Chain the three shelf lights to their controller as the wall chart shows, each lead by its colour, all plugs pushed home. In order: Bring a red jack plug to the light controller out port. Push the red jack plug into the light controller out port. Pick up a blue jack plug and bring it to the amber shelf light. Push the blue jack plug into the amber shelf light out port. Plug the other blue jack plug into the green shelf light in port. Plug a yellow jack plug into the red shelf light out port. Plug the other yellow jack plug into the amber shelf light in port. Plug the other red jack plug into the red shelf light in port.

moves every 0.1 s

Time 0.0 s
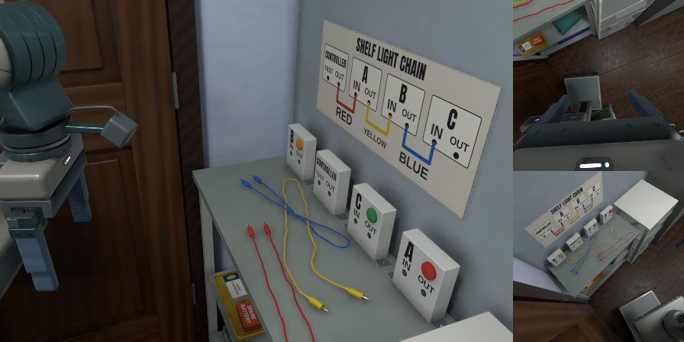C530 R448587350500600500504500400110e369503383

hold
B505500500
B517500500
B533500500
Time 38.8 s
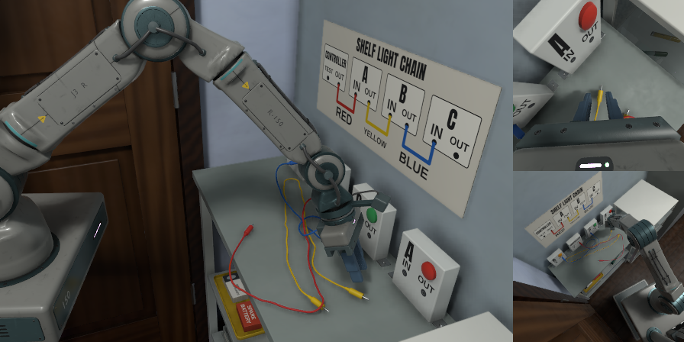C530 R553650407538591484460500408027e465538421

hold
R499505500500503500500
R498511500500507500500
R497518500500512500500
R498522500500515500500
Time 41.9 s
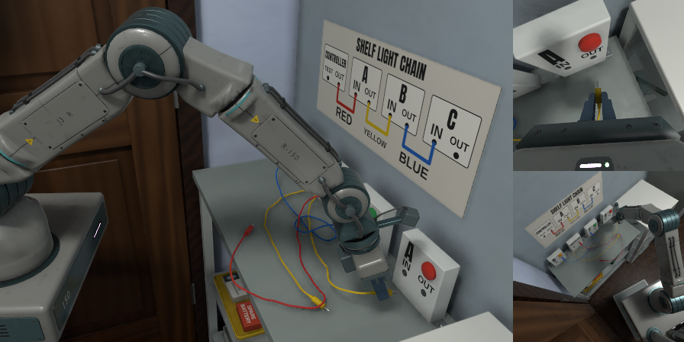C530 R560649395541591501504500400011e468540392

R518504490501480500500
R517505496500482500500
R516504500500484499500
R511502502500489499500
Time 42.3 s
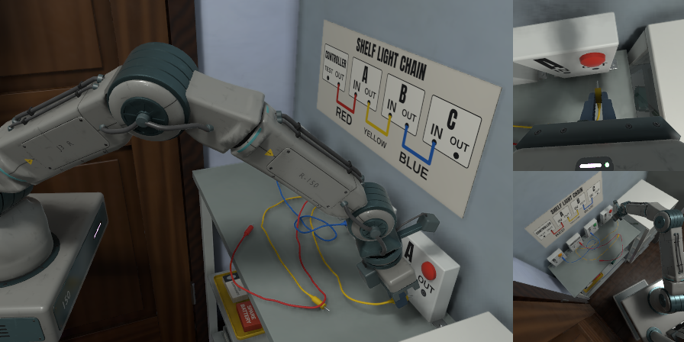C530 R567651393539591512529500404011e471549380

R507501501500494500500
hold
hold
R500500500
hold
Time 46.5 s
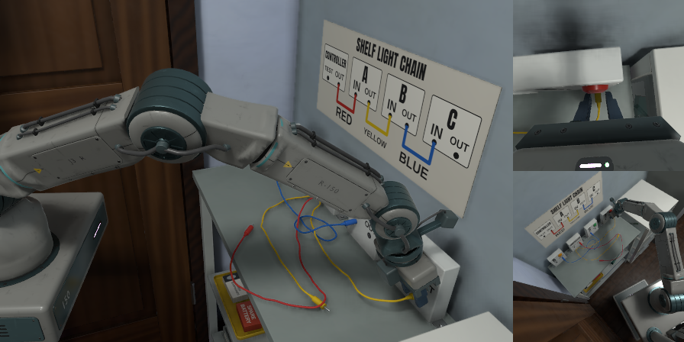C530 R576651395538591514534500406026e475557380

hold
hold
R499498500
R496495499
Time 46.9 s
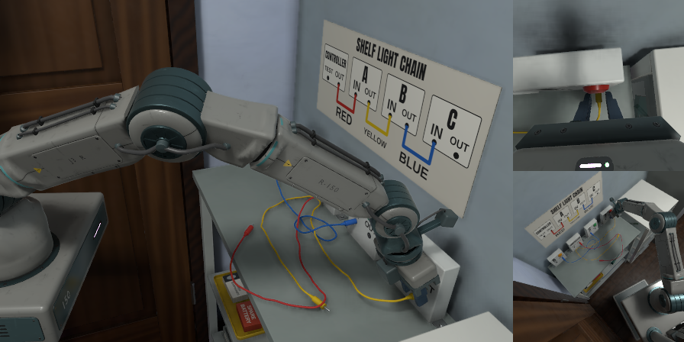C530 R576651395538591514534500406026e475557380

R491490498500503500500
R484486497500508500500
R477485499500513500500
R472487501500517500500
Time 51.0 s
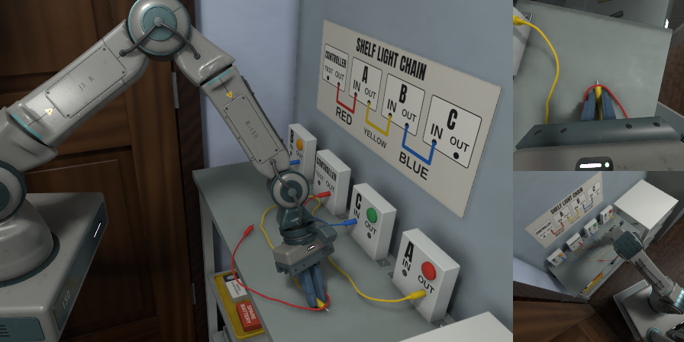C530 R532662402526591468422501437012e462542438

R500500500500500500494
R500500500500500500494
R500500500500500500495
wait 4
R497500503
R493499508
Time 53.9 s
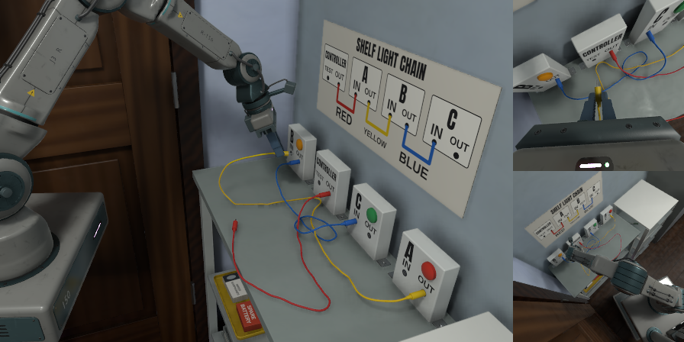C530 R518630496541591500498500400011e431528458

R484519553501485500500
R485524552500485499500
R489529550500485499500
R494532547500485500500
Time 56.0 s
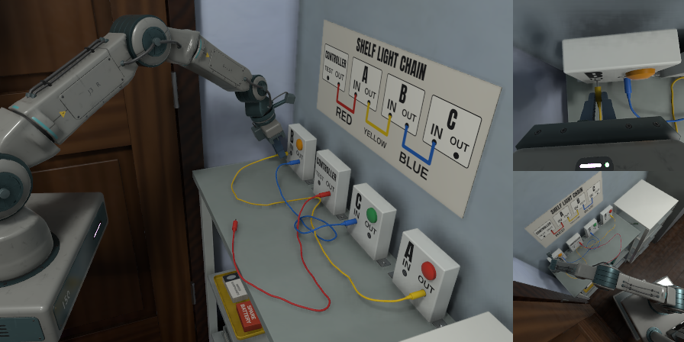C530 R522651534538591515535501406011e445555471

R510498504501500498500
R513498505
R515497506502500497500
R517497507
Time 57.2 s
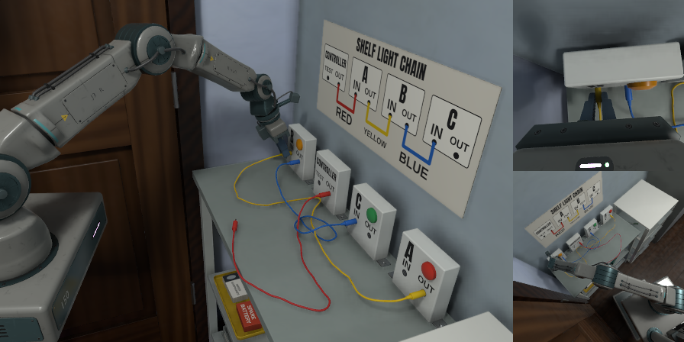C530 R525651535538591514534500406011e447559472

R503499501502500498500
R499500499501500499500
R499500499
R499500499500500500500
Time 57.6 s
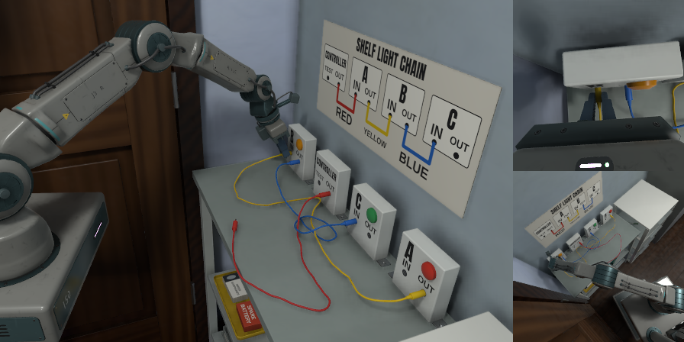C530 R525651535538591515535501406011e446557471

R499500499
hold
hold
R498500499499500500515
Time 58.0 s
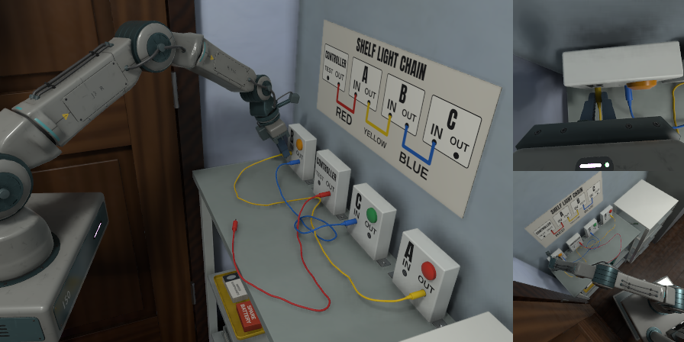C530 R525651535539591515535501406011e446557471

hold
R499499500
R501499500
R501500499
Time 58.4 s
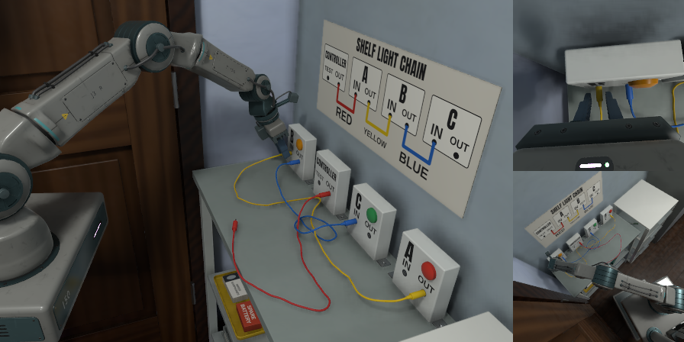C530 R524651536538591515535500406026e446557472

R501500498
R499496497
R494492495
R487486487501497500500
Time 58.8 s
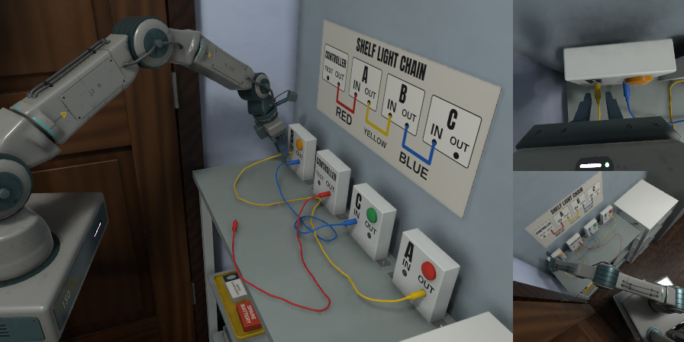C530 R523649534538591515535500406026e445555471

R480481475501492500500
R477481461500488500500
R476487452499484500500
R477494449499482500500
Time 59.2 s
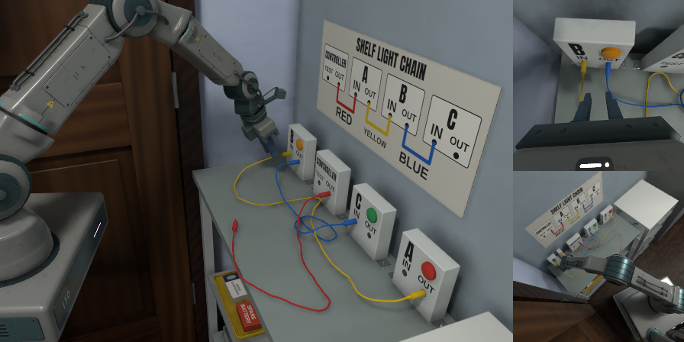C530 R513643518535591522552500415026e442537459

R478497447500481501500
R479499445500481501500
R479500445500481501500
R479502446500481500500
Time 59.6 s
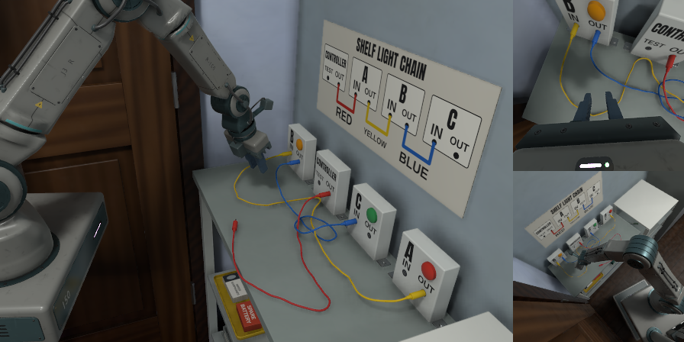C530 R504642496528591531573501432026e446525438

R480503446500482500500
R480505446499482501500
R480507446499481501500
R481509449500481501500
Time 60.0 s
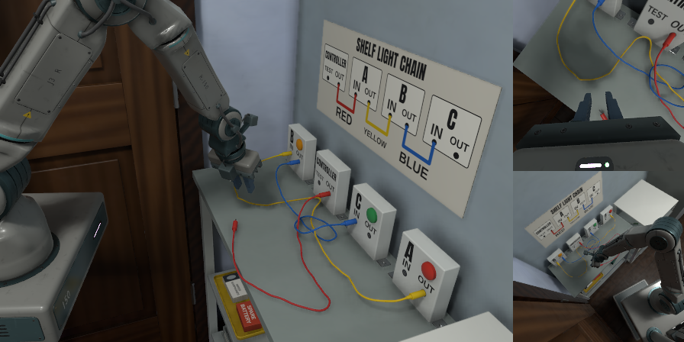C530 R495645474519591536588500453026e450521414

R483511454500483501500
R487511466500486500500
R491511479500490500500
R496508490500494500500
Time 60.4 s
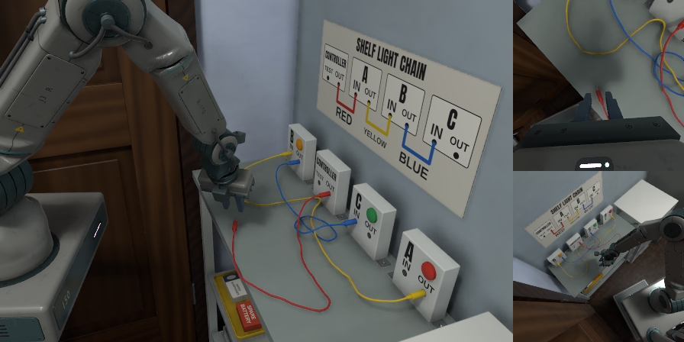C530 R490649462513591540595500470026e454524396

hold
hold
hold
R500500500
hold
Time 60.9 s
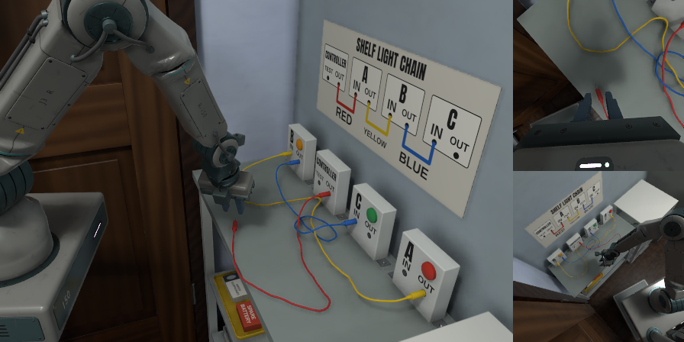C530 R490649461512591540596500471026e454525394

hold
R500505500500497501500
R500511499500493501500
R501518498500488500500
R501522499500485499500
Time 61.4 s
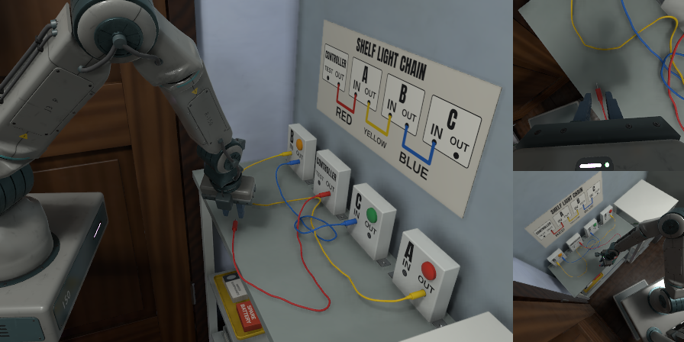C530 R490653461508591540598501480026e459529392

R500522499500487500500
R500519500500491500500
R500512500500495500500
R500507500
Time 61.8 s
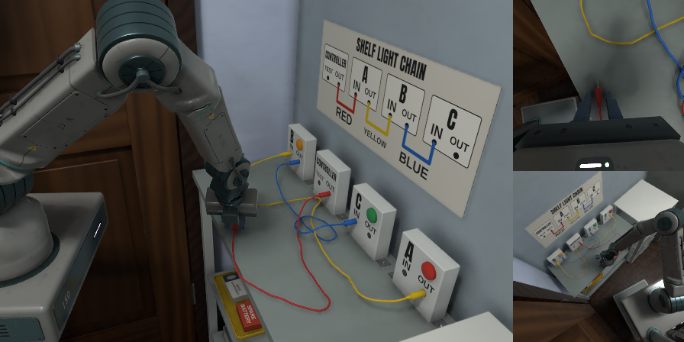C530 R490661461502591541600500494026e465537389

hold
R500501500
hold
R500500500500500500474
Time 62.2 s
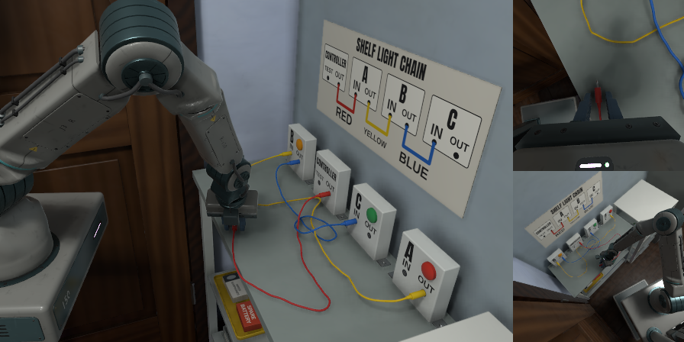C530 R490662461502591541600500494026e466538389

hold
hold
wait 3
R501494499
R505487496500502500500
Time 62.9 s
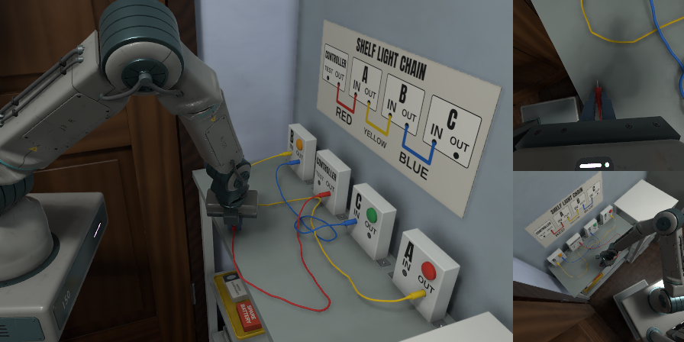C530 R490661461502591541600500495011e465537389

R514479488500507500500e489491483
R523476481500512500500
R532478474500516500500
R537482471500518500500
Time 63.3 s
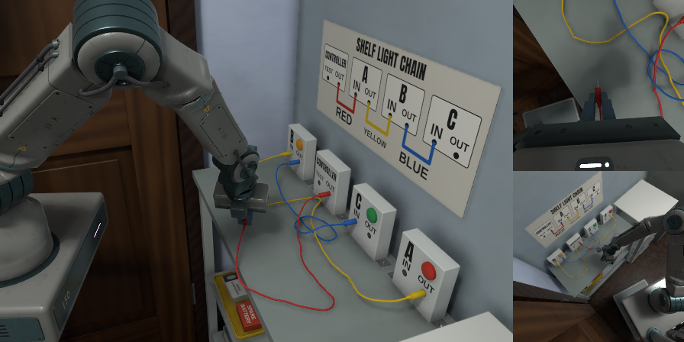C530 R499652454508591540598500480011e460533382

R540486469500518500500
R540489468500518500500
R540492468500519500500
R541494467500519500500
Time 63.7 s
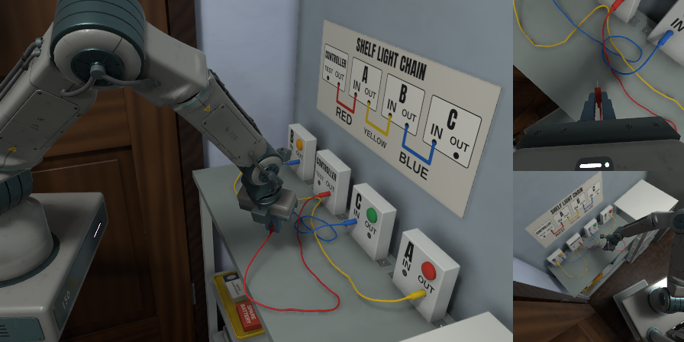C530 R513648442517591538591501458011e457532377

R541497467500518500500
R540499467500518500500
R540501468500519499500
R541502468500519499500
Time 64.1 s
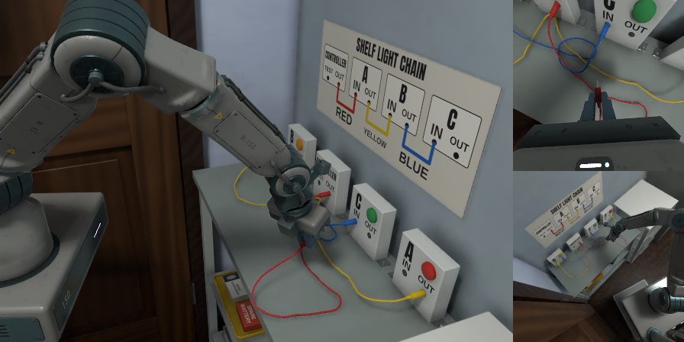C530 R531647427527591531574501433011e459534376

R541503468500518499500
R541504468499518500500
R542505469499519500500
R542506472500518500500
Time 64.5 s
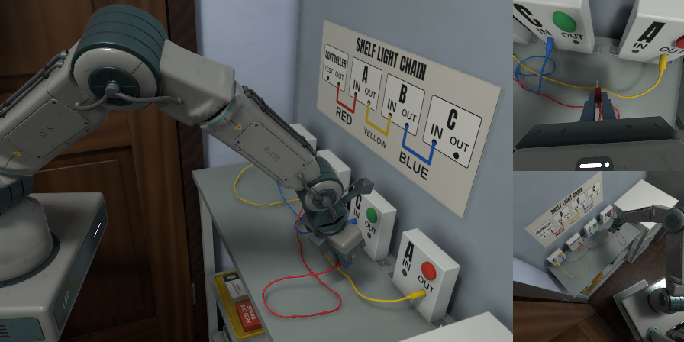C530 R548649413534591523554501416011e464539378

R541506478500516499500
R536506485500514499500
R527504495499510499500
R517502500499506500500
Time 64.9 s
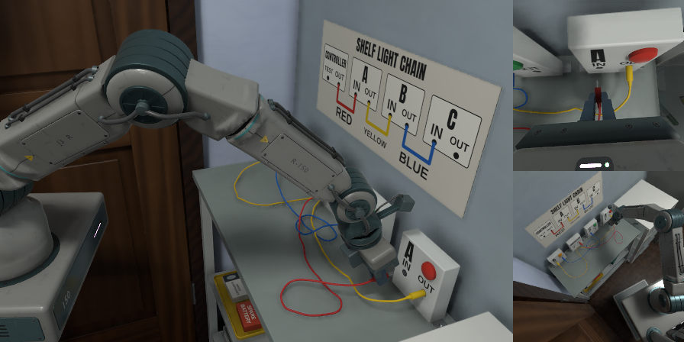C530 R562651406538591516537501407011e470546383

R508501501500502500500
hold
R500500500
hold
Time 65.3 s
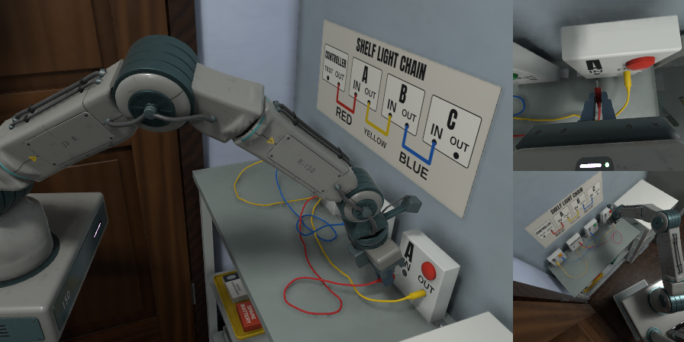C530 R565651407538591515535501406011e471548384

hold
hold
R503499501
R507499502
R508499503
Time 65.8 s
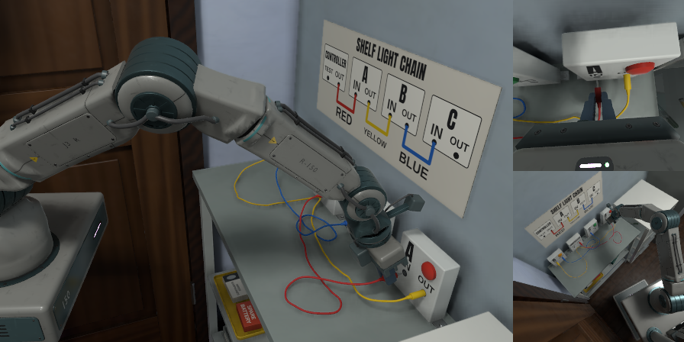C530 R567651407538591515535501406011e472548384

R507500503
R507498503500500499500
R507499503
R510498504501500498500
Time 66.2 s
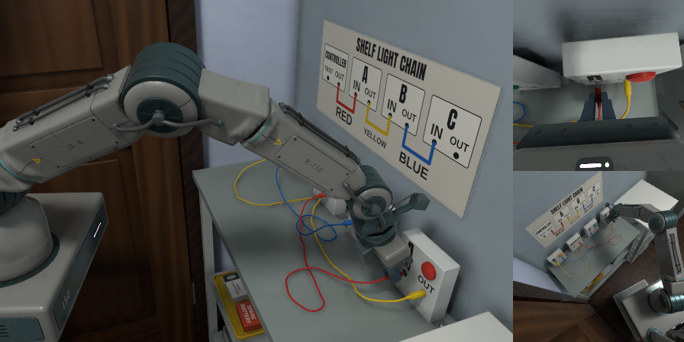C530 R569651408538591515535501406011e473550385

R513498505
R515497506501500497500
R517496506
R519496508501500495500
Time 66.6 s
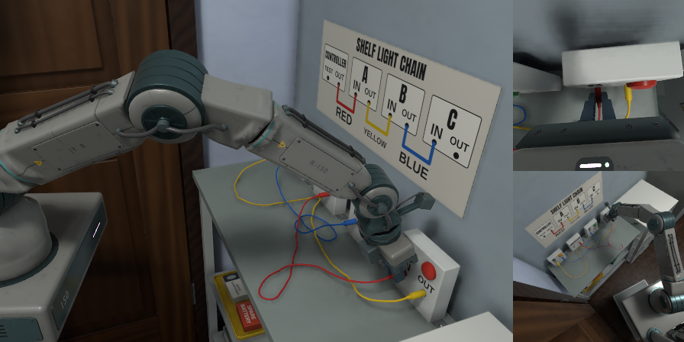C530 R571651409537592515535501406011e475553386

R519495508502500494500
hold
hold
hold
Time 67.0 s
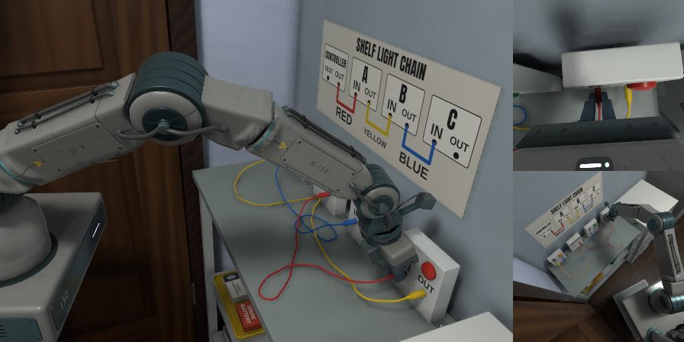C530 R571651409537592515535501406011e475554386

R517495507
R513496506501500495500
R507498504500500496500
R503499502500500497500
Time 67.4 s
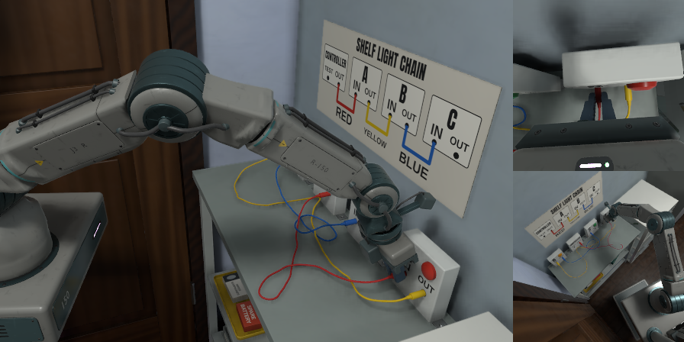C530 R571651409538592514534500406011e475553386

R500499501500500498500
R499500500
hold
hold
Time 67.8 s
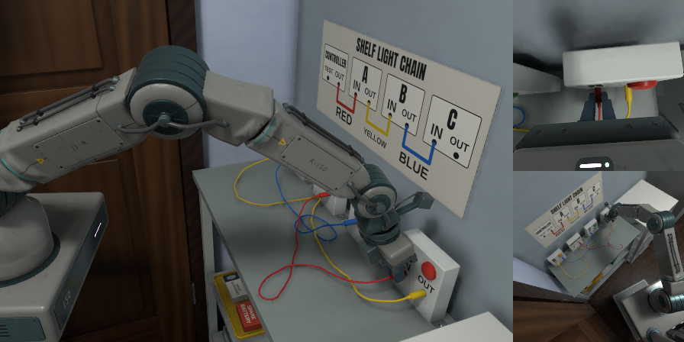C530 R571651409539591514534500406011e474552387

R499499500
hold
hold
R499499500500500500515
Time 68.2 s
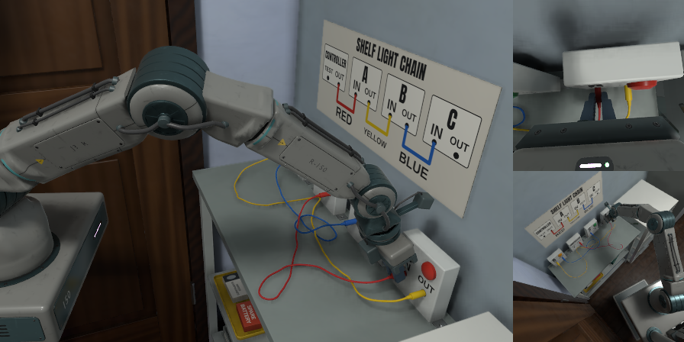C530 R571651409539591514534500406011e474552386

hold
R500499500
hold
R500500502
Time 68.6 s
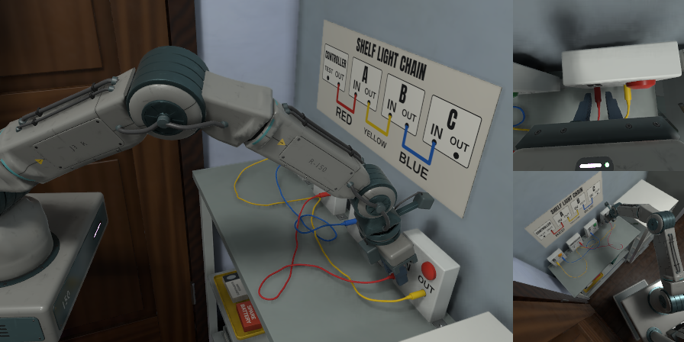C530 R571651408539591514534500406026e474552386

hold
R498497500
R495491498501500499500
R489481495501500498504
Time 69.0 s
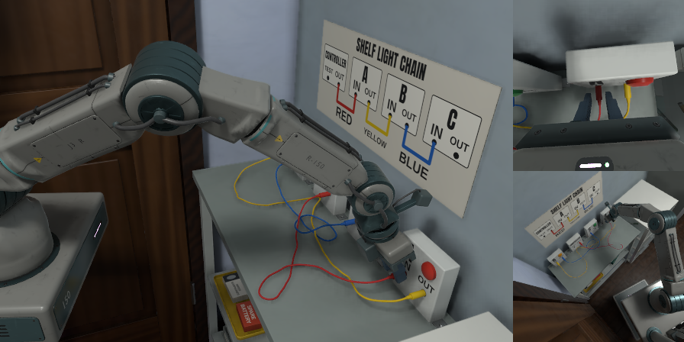C530 R570649408540591515534501406026e473550386

R482470492502500496500
R475462489502500495504
R469459488502500495500
R468462489501500495504
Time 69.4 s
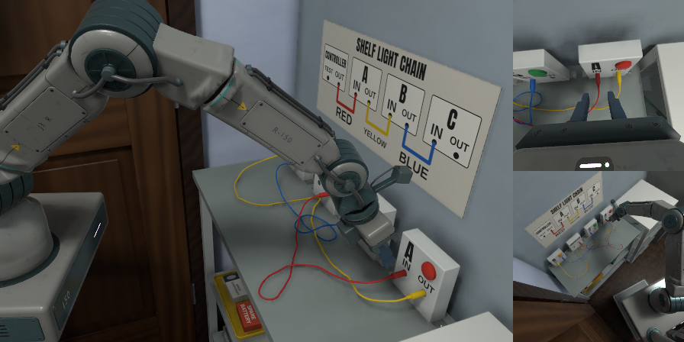C530 R559633404546587517534500406038e462535381

R471467489501500496500
R477475491501500497504
R484483494502500498500
R491492497501500499500
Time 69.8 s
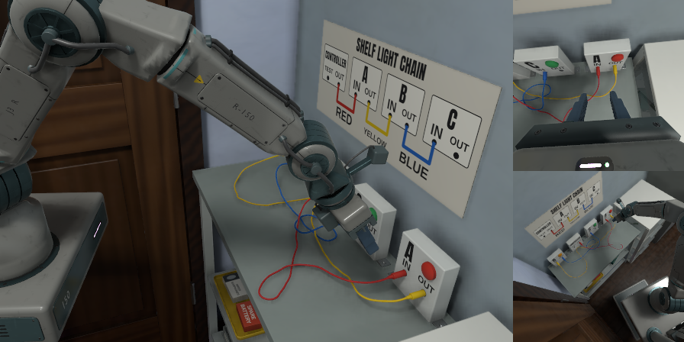C530 R550624401550585518534500406042e450525378

R497497498
hold
hold
hold
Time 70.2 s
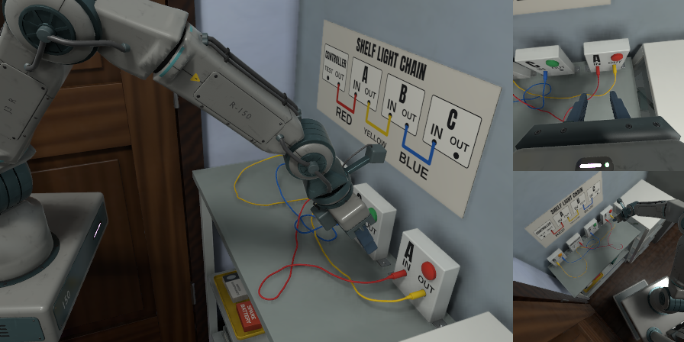C530 R550624401550585518534500406042e449524377

hold
hold
hold
hold
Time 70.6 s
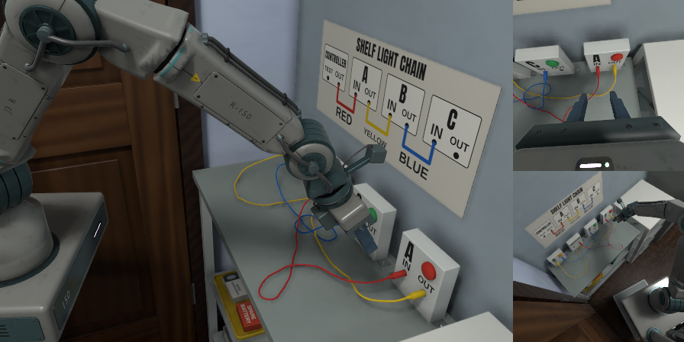C530 R550624401550585518534500406042e449524377

done
